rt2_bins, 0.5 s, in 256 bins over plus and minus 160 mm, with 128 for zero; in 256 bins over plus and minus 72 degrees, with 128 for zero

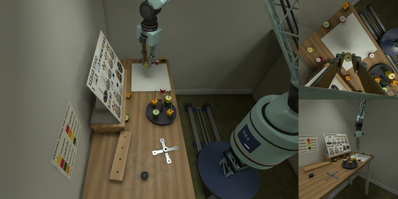R 562 -581 158, 0 -2 -100, -54 84 -2, 33. Base. Camera 821 286 874, -20 -61 -77, -96 26 5

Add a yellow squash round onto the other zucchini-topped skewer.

0 137 217 161 128 128 129 255 128 128 128
